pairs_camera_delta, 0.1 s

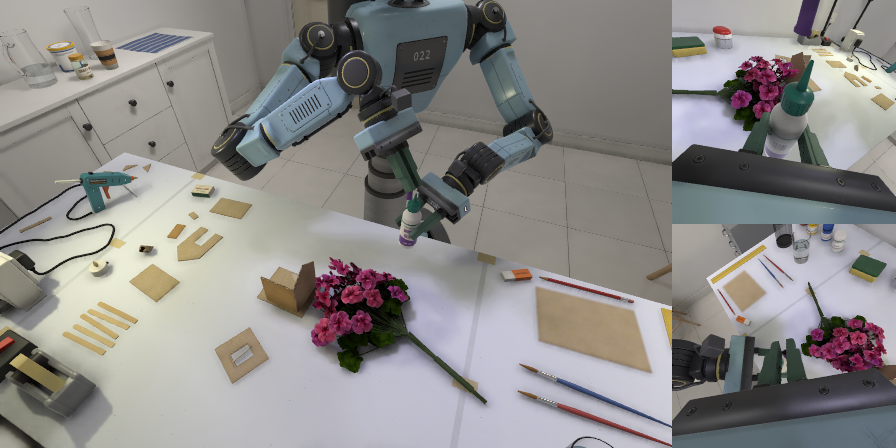R 137 -75 608, 46 87 15, -76 48 -44, 8. L 153 6 713, -76 65 -1, -52 -59 62, 37. Camera 616, -3 -71 -70

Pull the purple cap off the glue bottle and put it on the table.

R: position x=-41 y=+29 z=+10 rotation rx=-0.1 ry=+0.0 rz=+0.0 grip=-8 | L: position x=-14 y=+1 z=+10 grip=-6
